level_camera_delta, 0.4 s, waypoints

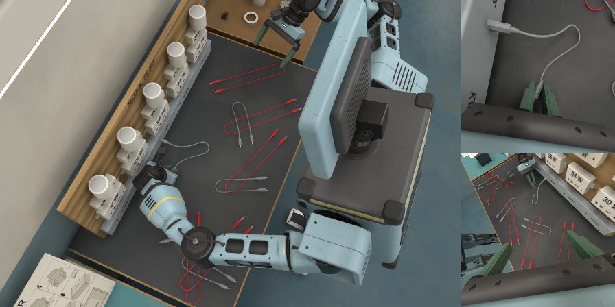R 145 1154 809, -45 78 -43, -69 0 72, 110. L -197 1430 494, 25 86 45, 87 0 -49, 16. Base. Camera 1446, 1 93 36, 100 -1 0

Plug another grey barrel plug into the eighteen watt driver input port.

R500500500 L500497500500500501485 B500500500
